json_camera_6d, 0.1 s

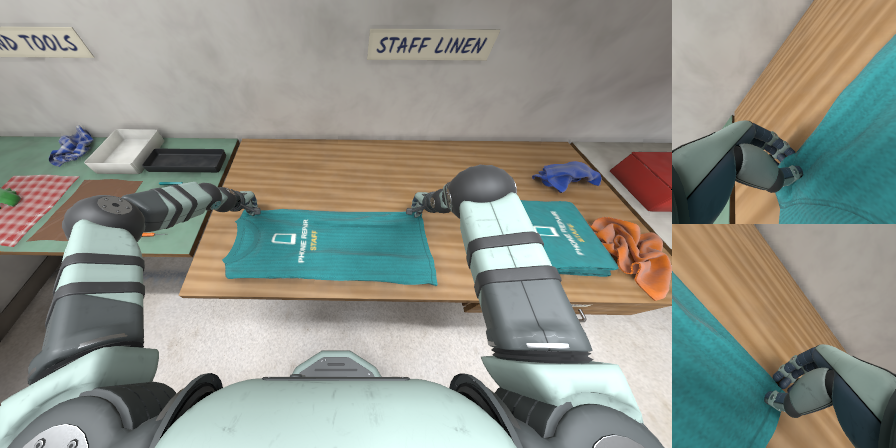R 291 -44 839, 0 57 82, 2 -82 57, 15, tips 12 25 105, 18 53 106, 3 53 106, -11 53 102. L -303 -48 841, 0 56 83, -2 83 -56, 12, tips 13 -27 104, 18 -52 106, 4 -52 105, -10 -52 102. Base. Head 0 55. Camera 1490, 0 -57 -82
{"right": {"position": [0.291, -0.044, 0.839], "rotation": [-1.000, -0.021, 0.012, 0.024, -0.822, 0.569], "gripper": 0.015, "thumb": [0.012, 0.025, 0.105], "index": [0.018, 0.053, 0.106], "middle": [0.003, 0.053, 0.106], "ring": [-0.011, 0.053, 0.102]}, "left": {"position": [-0.303, -0.048, 0.841], "rotation": [1.000, 0.018, -0.009, -0.020, 0.825, -0.564], "gripper": 0.012, "thumb": [0.013, -0.027, 0.104], "index": [0.018, -0.052, 0.106], "middle": [0.004, -0.052, 0.105], "ring": [-0.010, -0.052, 0.102]}, "base": [0.000, 0.000, 0.000], "head": [0.001, 0.960]}

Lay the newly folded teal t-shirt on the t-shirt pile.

{"right": {"position": [0.291, -0.047, 0.841], "rotation": [-1.000, -0.021, 0.012, 0.024, -0.822, 0.569], "gripper": 0.021, "thumb": [0.012, 0.021, 0.105], "index": [0.018, 0.058, 0.106], "middle": [0.003, 0.058, 0.106], "ring": [-0.011, 0.058, 0.102]}, "left": {"position": [-0.304, -0.051, 0.843], "rotation": [1.000, 0.018, -0.009, -0.020, 0.825, -0.564], "gripper": 0.019, "thumb": [0.013, -0.022, 0.104], "index": [0.018, -0.057, 0.106], "middle": [0.004, -0.056, 0.105], "ring": [-0.010, -0.057, 0.102]}, "base": [0.000, 0.000, 0.000], "head": [0.001, 0.960]}
